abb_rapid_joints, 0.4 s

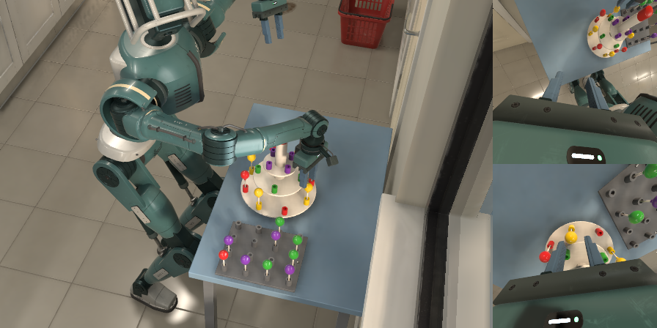R joints 102 16 -109 76 -78 80 74, 531 -77 135, 2 -7 -100, -30 -95 6, 36. L joints 113 83 -65 133 -59 97 -144, 295 259 353, 31 -29 -91, -42 -90 15, 44. Torso joints 333. Base. Camera 821 -1385 1577, -24 65 -72, 93 36 2
T_ROB_R: MoveAbsJ [101.8,16.3,-109.5,76.4,-78.1,79.9,74.4], vmax, fine, tool0;
T_ROB_R: g_MoveTo 36.1;
T_ROB_L: MoveAbsJ [113.2,82.9,-64.9,133.1,-58.7,96.6,-143.7], vmax, fine, tool0;
T_ROB_L: g_MoveTo 44.1;
Set_torso [332.8];
Set_base [0.0,0.0,0.0];

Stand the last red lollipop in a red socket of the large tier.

T_ROB_R: MoveAbsJ [105.0,32.1,-111.4,92.4,-79.8,78.5,84.4], vmax, fine, tool0;
T_ROB_R: g_MoveTo 41.1;
